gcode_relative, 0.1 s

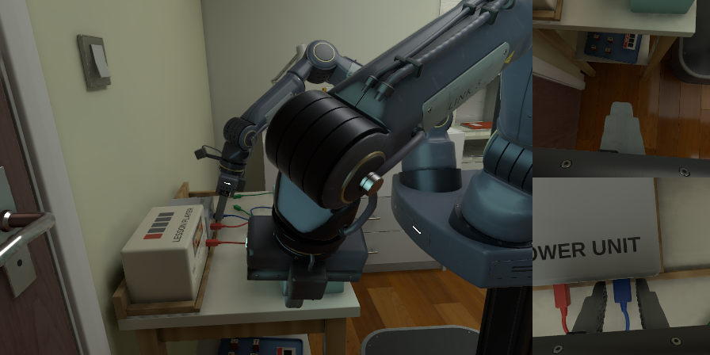R 646 -87 800, 33 0 -94, 0 -100 0, 30. L 489 426 914, 9 -43 -90, -100 -1 -9, 0. Base. Camera 513 771 1176, 0 -95 -31, -100 1 -5

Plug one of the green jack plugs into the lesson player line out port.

T1 G91 G1 X-0.3 Y-0.8 Z3.2
